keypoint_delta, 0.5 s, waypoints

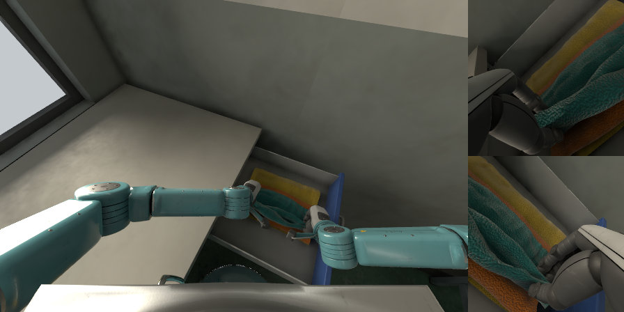R 244 625 154, -3 100 -5, 42 6 91, 6, tips 16 33 124, 22 54 125, 5 53 126. L 58 624 239, -2 100 -5, -42 -6 -91, 1, tips 15 -33 124, 20 -49 125, 3 -48 124. Base. Head 0 55. Camera 1306, 0 82 57, 100 0 0

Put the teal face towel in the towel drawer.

R499503498501500502497499493t501519494i498488495m499492496 L499503498501499501497499493t502479492i499513494m501505497 B500500500 E501499
